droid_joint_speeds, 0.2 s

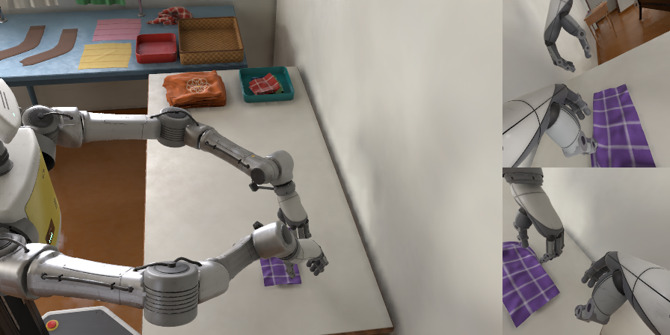R joints 94 47 -109 91 62 -34 66, 781 -129 125, 0 0 -100, 95 33 0, 44, tips 14 21 134, 25 81 136, 7 81 135, -12 81 131. L joints 71 29 -63 64 90 -55 -27, 782 36 67, 0 0 -100, -38 93 0, 45, tips 14 -20 134, 25 -82 135, 7 -81 135, -11 -82 131. Torso joints 674. Base. Camera 498 -952 1288, 12 73 -68, 99 -14 2

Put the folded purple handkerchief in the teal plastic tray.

[0.04, 0.16, 0.02, 0.22, -0.06, -0.03, 0.02, 0.58, 0.000, 0.000, 0.000, 0.000, 0.000, 0.000, 0.000, 0.000, 0.000, 0.000, 0.000, 0.000, 0.03, -0.16, 0.13, -0.29, 0.28, -0.26, -0.74, 0.57, 0.000, 0.000, 0.000, 0.000, 0.000, 0.000, 0.000, 0.000, 0.000, 0.000, 0.000, 0.000, 0.000, 0.000, 0.000, 0.00]
